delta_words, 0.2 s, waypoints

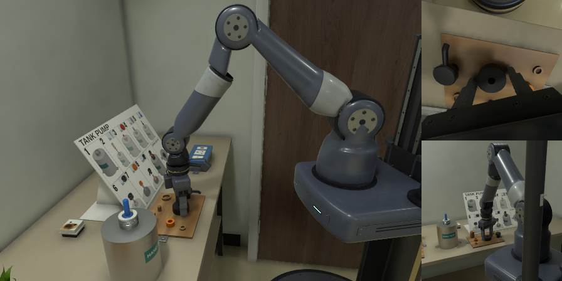R -105 505 730, 0 100 0, 31 0 -95, 62. Base. Camera 532, -1 37 93, 100 2 0

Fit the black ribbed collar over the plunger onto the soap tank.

R right 0 tipaway 0 close 20 B500500500
